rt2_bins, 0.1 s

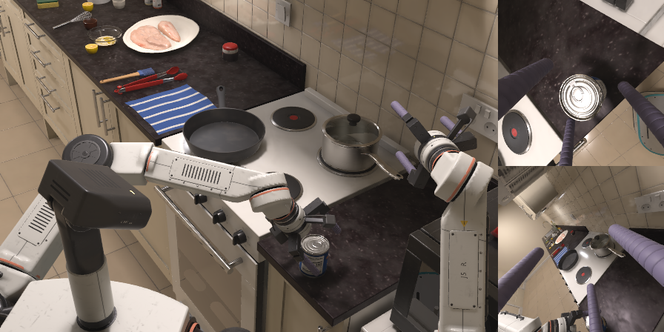R 507 -536 1321, 94 28 -18, 31 -93 19, 116. L 471 -363 982, 29 -45 -84, -96 -13 -26, 116. Camera -578 -382 1977, 79 14 -59, 18 -98 2

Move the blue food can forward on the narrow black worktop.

0 128 128 128 128 128 128 0 123 135 142 128 128 128 0
